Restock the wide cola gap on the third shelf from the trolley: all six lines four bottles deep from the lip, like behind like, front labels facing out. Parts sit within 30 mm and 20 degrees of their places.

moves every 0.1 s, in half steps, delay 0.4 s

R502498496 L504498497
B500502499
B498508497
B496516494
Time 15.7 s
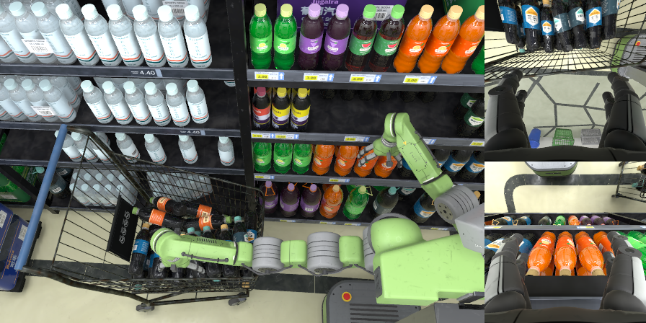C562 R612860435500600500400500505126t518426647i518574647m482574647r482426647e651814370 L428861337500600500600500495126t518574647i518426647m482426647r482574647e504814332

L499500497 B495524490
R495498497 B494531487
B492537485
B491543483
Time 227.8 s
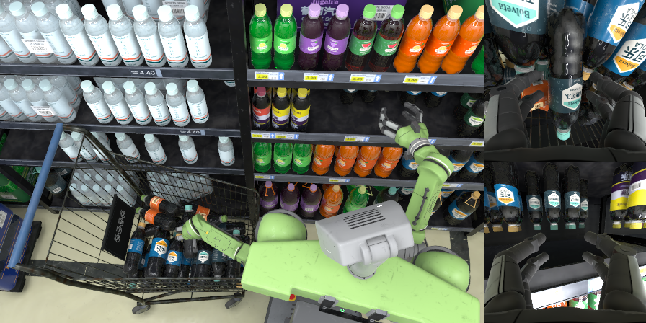C562 R607785439478525594403500477059t518462647i518538646m482537647r482463647e613833337 L418946392472594518404475485076t518546646i518454647m482455646r482545646e498867340

L501498498
hold
Lt500496500i500503500m500503500r500497500
L501500498t500491500i500509500m500509500r500491500
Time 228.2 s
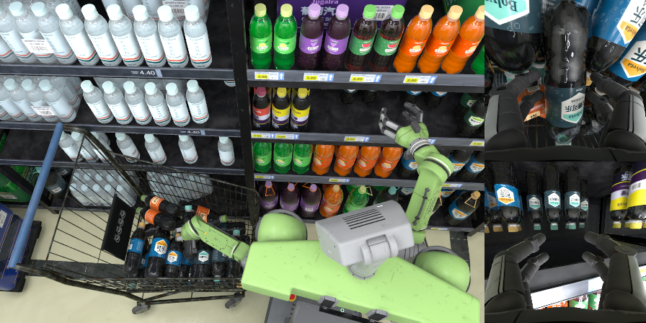C562 R607785439478525594403500477059t518462647i518538646m482537647r482463647e613833337 L416951393472594518404475485076t518546646i518454647m482455646r482545646e495867342

Lt500487500i500512500m500513500r500488500
L501500498t500488500i500512500m500512500r500488500
Lt501500500i500501500m500501500r500497500
Lt500487497i500520496m500520496r500481496
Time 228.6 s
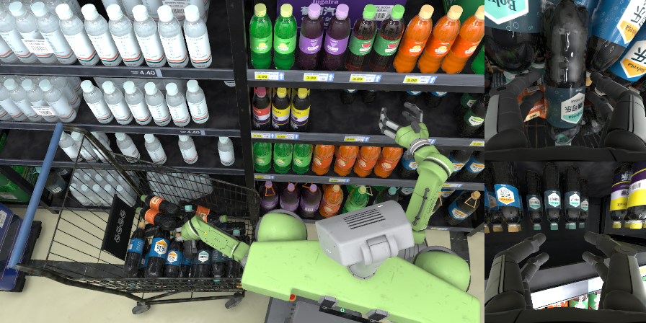C562 R607785439478525594403500477059t518462647i518538646m482537647r482463647e613833337 L416951393472594518404474485072t518544646i518456647m482456646r482544646e495867342

Lt500472492i500540487m500539487r500462487
L500498500t500462486i500553477m500552477r500449477
Li500551477
Lm500550478
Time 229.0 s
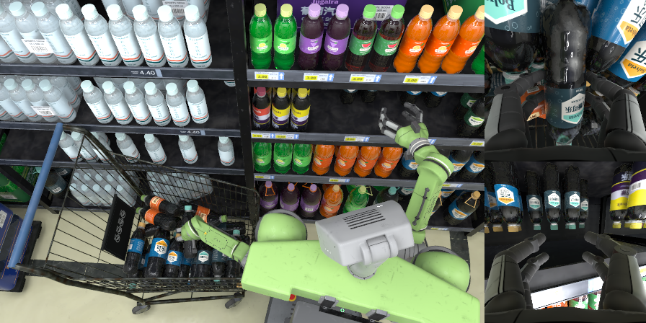C562 R607785439478525594403500477059t518462647i518538646m482537647r482463647e613833337 L416951393472594518404474485061t518538647i518461647m482462647r482537647e495867342

L501494498t500464487
L503480497
L505464495
L507452496
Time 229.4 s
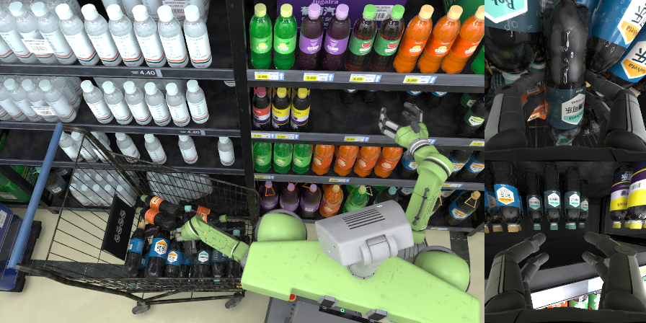C562 R607785439478525594403500477059t518462647i518538646m482537647r482463647e613833337 L416952393472594518404474485056t518536646i518463646m482464646r482535646e495867342

L508444494
L510424493
L511410491
L513406491
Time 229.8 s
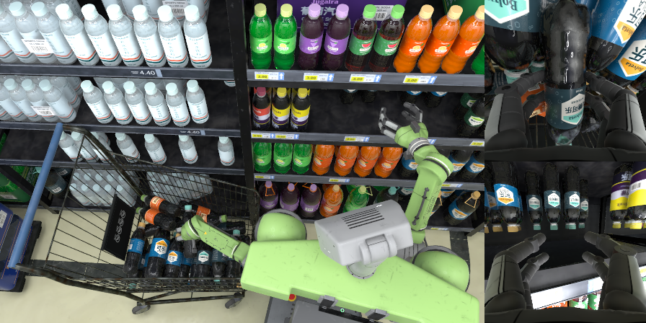C562 R607785440478525594403500477059t518462647i518538646m482537647r482463647e613833337 L417949393472594518404474485056t518536646i518463646m482464646r482535646e496867341

L513410491
L510426493e505502495
L506446493
L504470495
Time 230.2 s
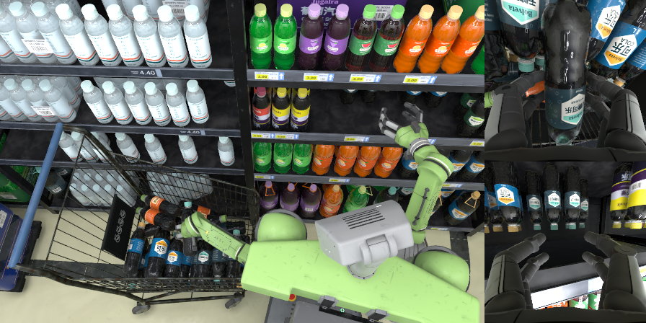C562 R607785439478525594403500477059t518462647i518538646m482537647r482463647e613833337 L419935392472594518405474485056t518535646i518463646m482464646r482535646e501867338

hold
hold
L501496498
Rt500497500i500503500m500503500r500497500 L502494499
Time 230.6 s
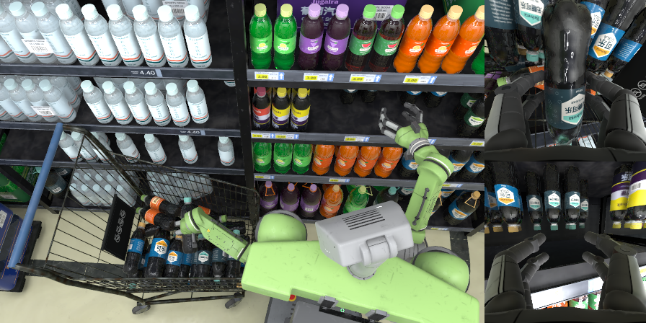C562 R607786439478525594403500477059t518462647i518538646m482537647r482463647e613833337 L421920390472594518405474485056t518535646i518463646m482464646r482535646e503867337

Rt500492500i500508500m500509500r500491500 L503486503500494506500
Rt500487500i500513500m500514500r500486500 L507476510499486512500
Rt500484500i500516500m500517500r500483500 L512462518497476520500
Rt500487500i500514500m500514500r500486500 L514452525499468527500
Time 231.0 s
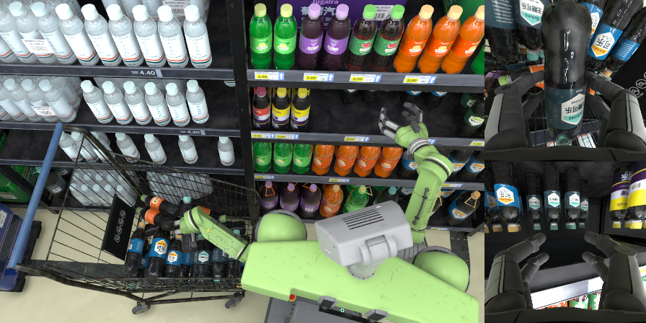C562 R607785439478525594403500477059t518462647i518538646m482537647r482463647e613833337 L421919390472594518404474485056t518536646i518463646m482464646r482535646e503867337

L516440532503462534500
L519432536510462540500
L522424541515464542500
L524424542519466543500
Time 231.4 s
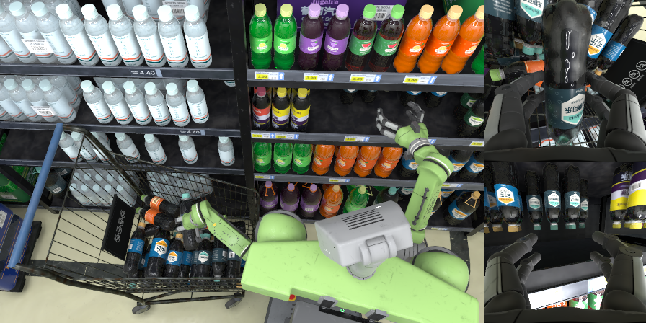C562 R607785439478525594403500477090t518446647i518553647m482553647r482447647e613833337 L422914393460591512410464474056t518535646i518463646m482464646r482535646e505867336

L527422543526470542500
L533424545531476544500
L540424549536482543500
L548424551538486544500
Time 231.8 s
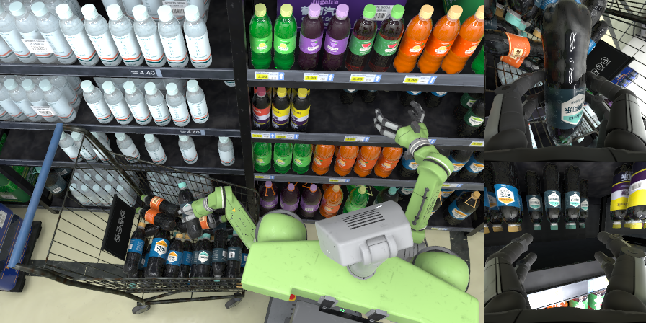C562 R607785439478525594403500477101t518442647i518559647m482559647r482441647e613833337 L425898402431572503438443446056t518535646i518463646m482464646r482535646e509867336

L559428550538492544500
L568432548538498544500
L580438549538506544500
L591444546538512542500
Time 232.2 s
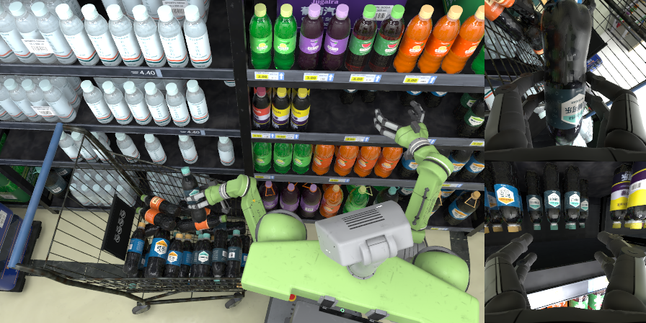C562 R607785439478525594403500477101t518442647i518559647m482559647r482441647e613833337 L433882413411546506466444425056t518535646i518463646m482464646r482535646e510867336

L603454541535520539500
L611462533529528537500
L618476525524536534500
R501500496 L622486517519542528500
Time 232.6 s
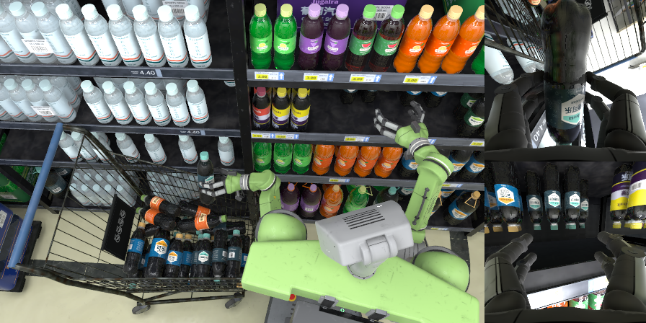C562 R607785439478525594403500477101t518442647i518559647m482559647r482441647e613833337 L449868424402513517479458412056t518535646i518463646m482464646r482535646e511868337

R495506496495506503500 L624498508514548523500
R487516496488512505500 L622506501509550519500
R476528495481522507500 L619518496501552517500
R470540496477530508500 L616526493496554513500
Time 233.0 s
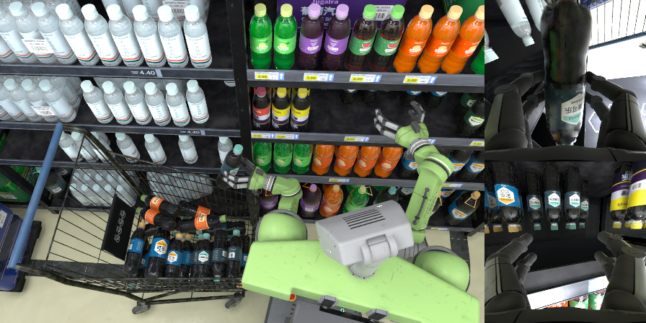C562 R608786439478525594403500477101t518442647i518559647m482559647r482441647e613833337 L474862432410485540465469412056t518535646i518463646m482464646r482535646e511869331

R465548492475538508500e457502507 L614536492491554510500e478494473
R461556489475546508500 L612544492488552507500e468492472
R457562484476550506500 L608550493484550504500e470494481
R453570481479552502500 L607556490482550503500e475496487
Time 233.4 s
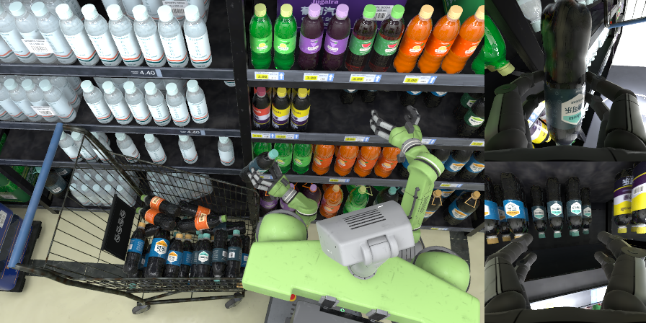C562 R604792439490536593401493492101t518442647i518559647m482559647r482441647e608832336 L501865432433475570439466429056t518535646i518463646m482464646r482535646e506868322

R453576476485552500500 L605560490481546503500e480496497
R453586474490554499500 L602566491479544500500e487498503
R454598471497556497500 L602570491477542500500e495502509
R456604471502554494500 L600570491476538497500e501504513
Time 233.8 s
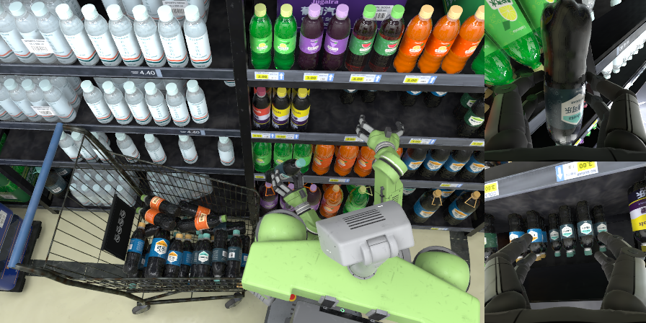C562 R597804437516550585403490523101t518441647i518559647m482559647r482441647e600833337 L523874432459479589421459455056t518535646i518463646m482464646r482535646e501867319

R460610472505550489500 L601570489476536495500
R462612473508546488500 L605566490477536494500
R463614475510544486500 L607560490476536489500
R465616478513542485500 L608546491476536483500i501551478m501550478r501451478
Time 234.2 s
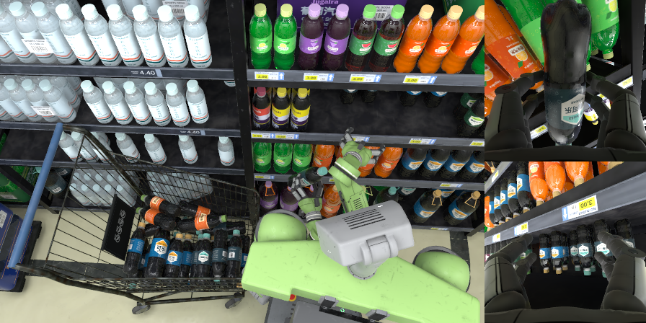C562 R587823431547554570420494559101t518441647i518559647m482559647r482441647e590835335 L546889430489493599412455487056t518535646i518463646m482464646r482535646e498867320

R467616478517540484500 L602522491480534476500i501551478m501550478r501451478
R470616479519536485500 L590498492485530471500i501551478m501550478r501451478
R478606481519532485500 L564484495491522475500i501551478m501550478r501451478
R484594483516526486500 L538480496495514482500i501551478m501550478r501451478
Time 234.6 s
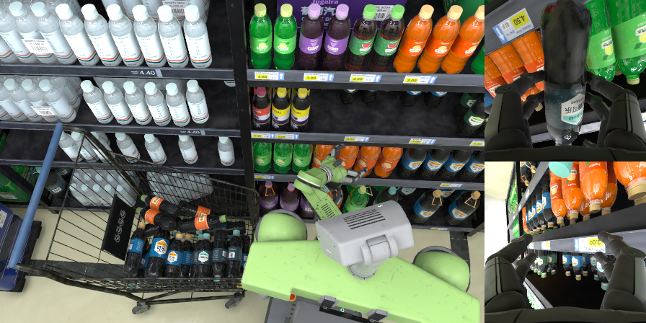C562 R580846426573544552443496582101t518441647i518559647m482559647r482441647e582840335 L568903429514509599409462517056t518535646i518463646m482464646r482535646e501868324

R491568487514518487500 L519484499496508491500i501551478m501550478r501451478
R497544489509512490500 L506490500i501551478m501550478r501451478
R498524491 Li501551478m501550478r501451478
R500510494502502501500 Li501551478m501550478r501451478
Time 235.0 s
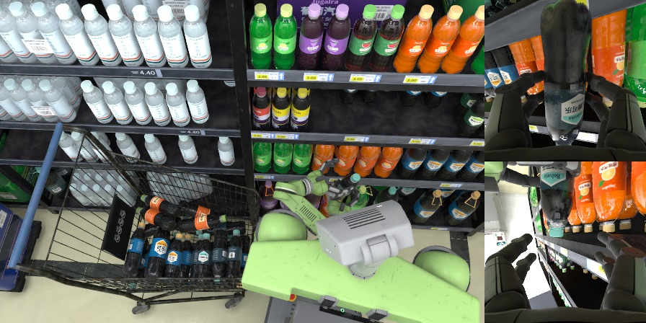C562 R575869422589527536465491593101t518441647i518559647m482559647r482441647e572841342 L586904427534513593409481537056t518535646i518463646m482464646r482535646e505869327

Li501551478m501550478r501451478
Li501551478m501550478r501451478
L501496498501500498500i501551478m501550478r501451478
Li501551478m501550478r501451478
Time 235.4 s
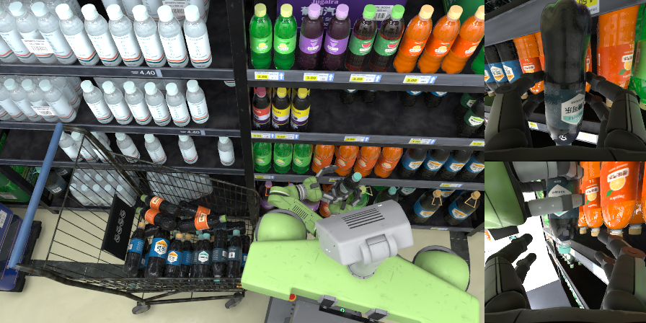C562 R574878420593519530472487595101t518441647i518559647m482559647r482441647e565839349 L587902427537514592409484539056t518535646i518463646m482464646r482535646e505869327

Li501551478m501550478r501451478
R505500497t500505500i500498500m500498500r500502500 Li501551478m501550478r501451478
R524502503t500511500i500492500m500492500r500508500 Li501551478m501550478r501451478
R543506508498502501500t500513500i500488500m500489500r500511500 Li501551478m501550478r501451478
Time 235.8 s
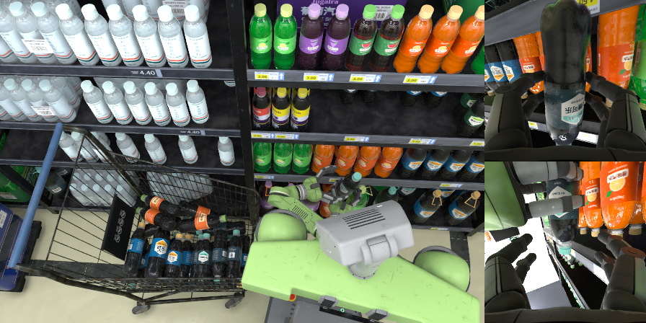C562 R574878420593520530472487595101t518441647i518559647m482559647r482441647e565839348 L587902427537513592409484539056t518535646i518463646m482464646r482535646e505869327

R553508511t500508500i500488500m500489500r500512500 Li501551478m501550478r501451478
R551508512i500488500m500489500r500512500 Li501551478m501550478r501451478
R543508510499500502500t500502500i500488500m500489500r500512500 Li501551478m501550478r501451478
R535506508t500504500i500488500m500488500r500512500 Li501551478m501550478r501451478
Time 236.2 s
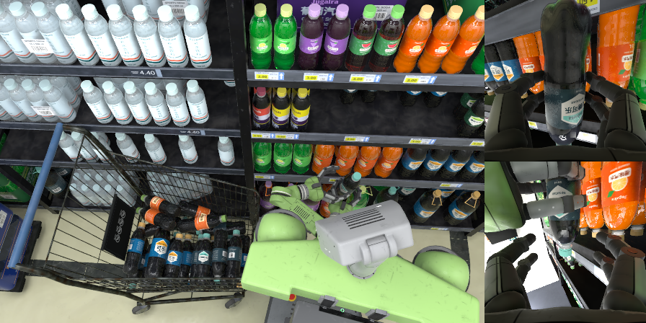C562 R577879421593520530472488595088t518449647i518554647m482554647r482446647e567840348 L587902427537513592409484539056t518535646i518463646m482464646r482535646e505869327

R522502502t500507500i500488500m500488500r500512500 Li501551478m501550478r501451478
Rt500508500i500501500m500488500r500512500 Li502551478m501550477r502452478
R503500497t500511500i500502500m500488500r500512500 Li502551478m502550477r502452478
Rt500512500m500487500r500512500 Li502551478m502550477r502452478
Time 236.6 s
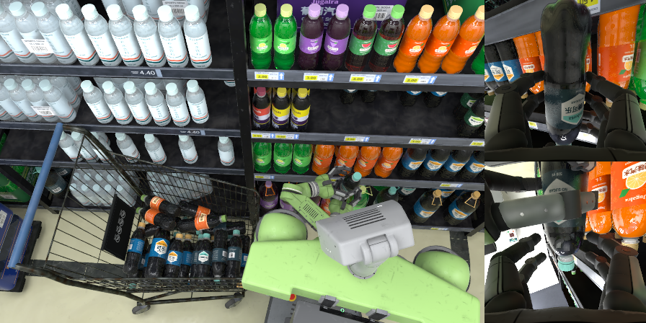C562 R586881424593522529473489596067t518456647i518539647m482540647r482461647e573843348 L587902427537513592409484539056t518535646i518463646m482464646r482535646e505869327

Rt500498500m500487500r500513500 Li502551478m502550477r502452478
Rt500502499i500497500m500497499r500503499 Li502551478m502550477r502452478
Rt500517495i500477495m500478491r500518492 Li502551478m502550477r502452478
Rt500532489i500459486m500461479r500536480 L501496496i502551478m502550477r502452478
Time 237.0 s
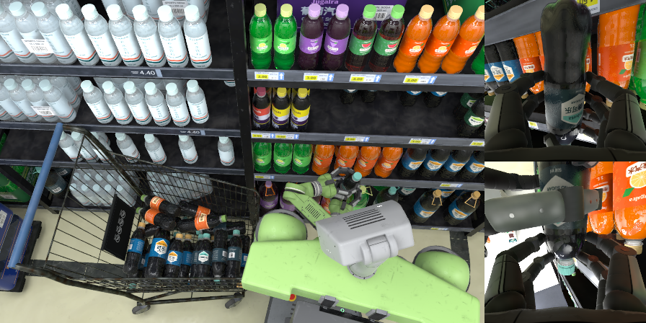C562 R588881424593522529473488595058t518465647i518540647m482526647r482476647e574844347 L587902427537513592409484539056t518535646i518463646m482464646r482535646e505869327

Rt500539484i500448477m500451469r500546470 Li502551478m502550477r502452478
Rm500453471r500545471 Li502551478m502550477r502452478
Rm500454472r500544473 Li502551478m502550477r502452478
Rr500543473 Li502551478m502550477r502452478
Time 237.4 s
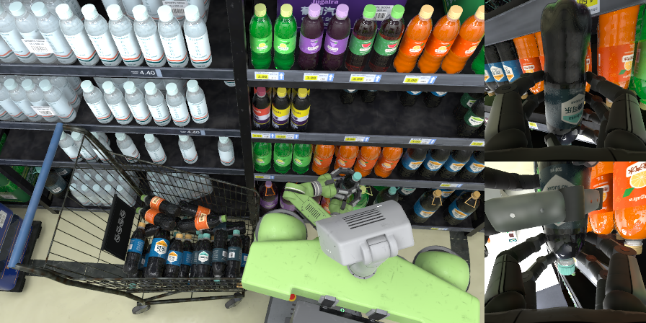C562 R588881424593522529473489596055t518466646i518537646m482523646r482479646e574844347 L587902427537513592409484539056t518535646i518463646m482464646r482535646e505869327

R501498496 Li502551478m502550477r502452478
R503496497 Li502551478m502550477r502452478
R503492497 Li502551478m502550477r502452478
R503490497 Li502551478m502550477r502452478
Li502551478m502550477r502452478
R501494498 Li502551478m502550477r502452478
